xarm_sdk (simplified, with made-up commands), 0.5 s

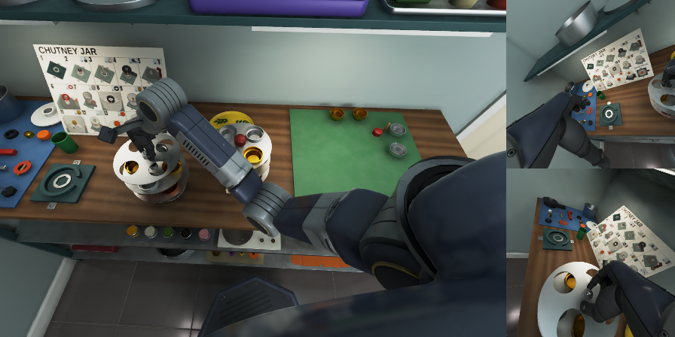R 541 101 174, -8 15 -99, 89 46 0, 14, tips 15 26 124, 16 66 126, 7 45 63, -10 43 56, -22 41 51. L 485 368 393, 0 0 -100, -100 0 0, 96, tips 15 12 123, 21 -106 124, 4 -106 125, -13 -107 122, -28 -104 102. Base. Head -22 57. Camera 98 -24 656, 50 -21 -84, -38 -92 0
right.set_servo_cartesian([541.5, 100.8, 173.9, 179.9, -9.8, 117.6])
right.set_gripper_position(122)
right.move_thumb(15.4, 26.5, 124.5)
right.move_index(15.8, 65.6, 126.0)
right.move_middle(6.8, 44.8, 62.7)
right.move_ring(-10.5, 42.6, 56.3)
right.move_little(-21.8, 41.2, 51.4)
left.set_servo_cartesian([484.9, 367.6, 393.4, 179.9, -0.1, -90.0])
left.set_gripper_position(850)
left.move_thumb(15.1, 12.0, 123.1)
left.move_index(21.1, -105.7, 124.2)
left.move_middle(4.0, -106.2, 125.3)
left.move_ring(-12.5, -106.9, 121.5)
left.move_little(-28.1, -104.4, 102.2)
base.move(0.0, 0.0, 0.0)
head.move(-22.5, 57.1)

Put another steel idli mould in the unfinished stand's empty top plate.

right.set_servo_cartesian([550.2, 82.2, 203.3, 180.0, -9.8, 117.3])
right.set_gripper_position(194)
right.move_thumb(15.4, 21.5, 124.5)
right.move_index(15.3, 72.2, 125.0)
right.move_middle(5.8, 43.9, 73.0)
right.move_ring(-10.3, 40.6, 63.6)
right.move_little(-21.4, 39.3, 57.7)
left.set_servo_cartesian([484.9, 367.7, 393.4, 179.8, -0.1, -90.0])
base.move(0.1, 0.1, 0.0)
